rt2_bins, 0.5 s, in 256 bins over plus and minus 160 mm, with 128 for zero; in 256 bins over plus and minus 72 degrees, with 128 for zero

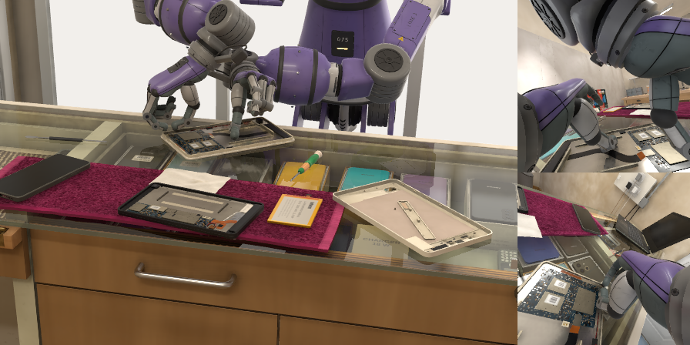R 599 -250 9, 4 -6 -100, 47 -88 7, 0, tips 18 36 106, 19 57 108, 6 43 74, -10 40 66. L 609 -108 44, 82 7 -57, -46 -53 -71, 45, tips 15 -6 123, 15 -89 124, 6 -43 74, -10 -40 66. Camera 1964 187 538, -90 -18 -39, -20 98 2

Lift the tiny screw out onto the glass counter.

0 128 128 126 128 128 128 255 128 128 128 128 128 128 128 128 128 128 128 128 127 128 128 128 128 128 124 129 125 127 128 128 128 128 128 128 128 128 128
